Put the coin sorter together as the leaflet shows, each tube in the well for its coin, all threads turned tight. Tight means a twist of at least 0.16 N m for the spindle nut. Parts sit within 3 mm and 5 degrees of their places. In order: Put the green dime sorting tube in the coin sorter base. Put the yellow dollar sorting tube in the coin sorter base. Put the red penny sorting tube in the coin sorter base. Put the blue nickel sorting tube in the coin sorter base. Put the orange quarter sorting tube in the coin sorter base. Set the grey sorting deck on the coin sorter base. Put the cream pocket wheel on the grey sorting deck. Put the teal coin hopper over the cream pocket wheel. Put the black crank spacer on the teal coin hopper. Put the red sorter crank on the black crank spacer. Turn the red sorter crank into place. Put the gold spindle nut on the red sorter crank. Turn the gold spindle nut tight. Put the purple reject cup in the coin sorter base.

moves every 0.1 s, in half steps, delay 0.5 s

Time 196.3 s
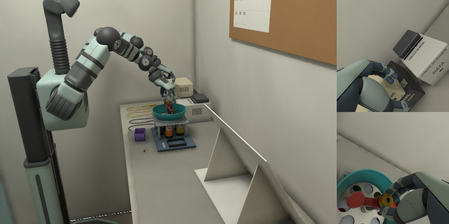C521 R495612573499600500593500463018t511524604i520556605m504553604r492536547e443534532 L493610646500600500402500483045t512490605i520432605m506432605r491466555e407543665

R499496504502392500500i500501500m500502500
R500496500500394498500t500500499i500502500
R500498498500396498500t499499499i500503500m500503500
R500500500500394500500
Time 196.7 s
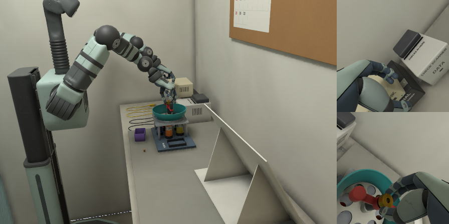C521 R496611573499600499599501513020t510522604i520556605m504554604r492536547e445531516 L493610646500600500402500483045t512490605i520432605m506432605r491466555e407543665

R500502500500394502500
R500504500500394500500
R498504502500392500500
R498502500500394500500
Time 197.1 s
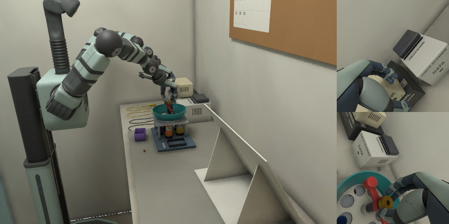C521 R496611574500600499568500574024t511520604i520558605m504556604r492536547e451537496 L493610646500600500402500483045t512490605i520432605m506432605r491466555e407543666

R496502499500394500500
R496504499500402500500t501500501r500499502
R496502499500438502500m501501501r500499504
R496500499500478502500t502499501m501502501r500498505
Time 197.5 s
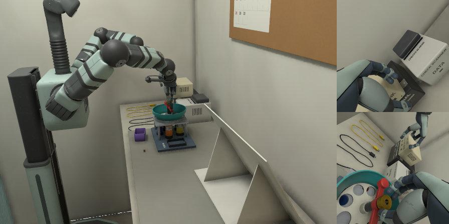C521 R496611574500600500495500600027t511519604i520560605m504558604r492536547e457544498 L493610646500600500402500483045t512490605i520432605m506432605r491466555e407543665

Rr500499505
Ri500501500r500500504
Rr500500503
hold
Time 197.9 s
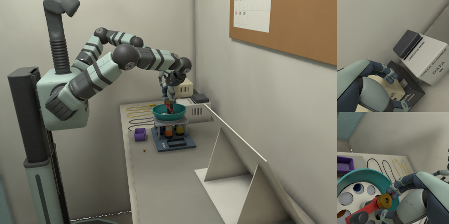C521 R496612574499600500429500571027t511519604i520560605m504558604r492535548e461549513 L493610646500600500402500483045t512490605i520432605m506432605r491466555e407543665

Rt500505500i500497500m500496500
R496500497t500506500i500495500m500495500
Rm500495500
Rt500502499i501500500m500499500
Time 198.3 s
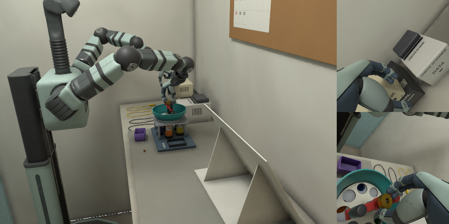C521 R496611574499600500426499568029t512518605i520560605m505560605r492534554e461550513 L493610646500600500402500483045t512490605i520432605m506432605r491466555e407543665

Rt501508498i500499499m500498499
Rt502515496i499495499m500495498r500500498
Rt502521494i499492498m500493497
Rr500500497
